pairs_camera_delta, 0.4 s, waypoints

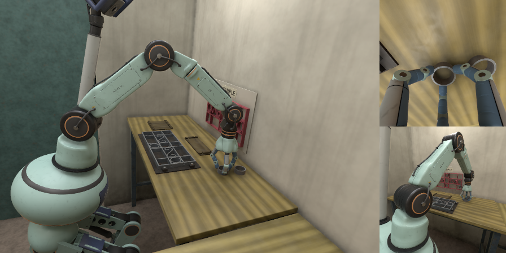R 145 180 962, -8 94 34, 84 25 -48, 42, tips 0 -27 146, 26 15 146, -26 15 146. Base. Camera 507, 8 -94 -34

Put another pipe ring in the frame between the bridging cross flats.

position x=-2 y=-23 z=-4 grip=-15 thumb thumb_x=+0 thumb_y=+24 thumb_z=-11 index index_x=-31 index_y=-18 index_z=-17 middle middle_x=+30 middle_y=-18 middle_z=-17 | base forward=+0 left=+0 turn_left=+0.0
